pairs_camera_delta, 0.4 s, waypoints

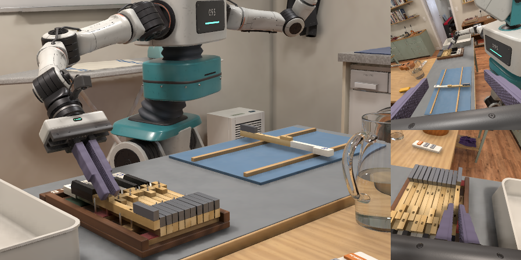R -161 112 1118, 50 77 -40, -76 16 -63, 12. L 357 -485 1947, -51 55 -66, -78 2 62, 128. Base. Camera 423, -3 -98 -22

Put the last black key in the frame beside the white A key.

R: position x=-1 y=+14 z=+4 rotation rx=+0.0 ry=+0.1 rz=+0.0 grip=-11 | base forward=+0 left=+0 turn_left=+0.0
